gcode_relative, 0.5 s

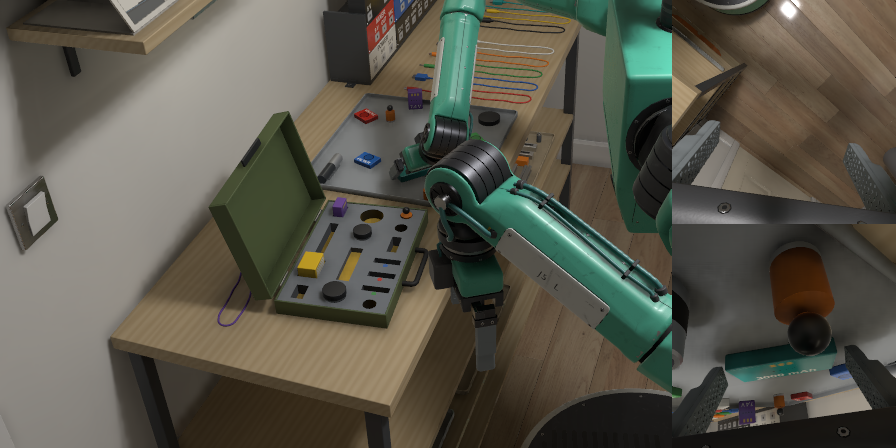R 495 -343 26, 34 -61 -72, 87 50 0, 104. L 342 491 343, -1 0 -100, -30 95 0, 110. Base. Camera 295 1333 1118, 19 -79 -59, -98 -16 -10

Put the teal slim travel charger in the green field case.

T1 G91 G1 X-0.2 Y-0.6 Z-3.1 A-0.1 B0.0 C-0.5 S64.4
